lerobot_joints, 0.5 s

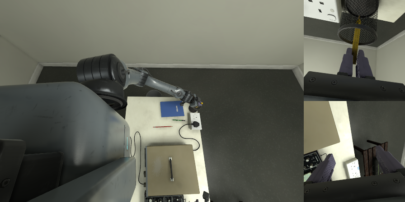R joints -15 -6 0 122 22 -76 66, 431 -260 276, 48 -2 -87, 87 -3 48, 94. L joints 9 34 -32 73 -5 -20 44, 579 335 136, 74 -6 -67, 9 100 0, 13. Torso joints 663. Base. Camera 164 56 990, 3 36 -93, 100 -7 0
{"right_j1.pos": -15.4, "right_j2.pos": -5.9, "right_j3.pos": -0.1, "right_j4.pos": 121.6, "right_j5.pos": 21.9, "right_j6.pos": -76.1, "right_j7.pos": 66.1, "right_grip.pos": 100, "left_j1.pos": 9.4, "left_j2.pos": 34.2, "left_j3.pos": -32.0, "left_j4.pos": 72.6, "left_j5.pos": -5.3, "left_j6.pos": -20.2, "left_j7.pos": 44.0, "left_grip.pos": 14, "t1.pos": 662.9, "forward.pos": 0.0, "left.pos": 0.0, "turn_left.pos": 0.0}

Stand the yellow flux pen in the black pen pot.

{"right_j1.pos": -15.4, "right_j2.pos": -6.0, "right_j3.pos": 0.0, "right_j4.pos": 121.6, "right_j5.pos": 21.8, "right_j6.pos": -76.0, "right_j7.pos": 66.1, "right_grip.pos": 100, "left_j1.pos": 10.5, "left_j2.pos": 32.3, "left_j3.pos": -33.3, "left_j4.pos": 67.5, "left_j5.pos": -3.9, "left_j6.pos": -17.1, "left_j7.pos": 42.9, "left_grip.pos": 0, "t1.pos": 663.2, "forward.pos": 0.0, "left.pos": -0.1, "turn_left.pos": 0.0}
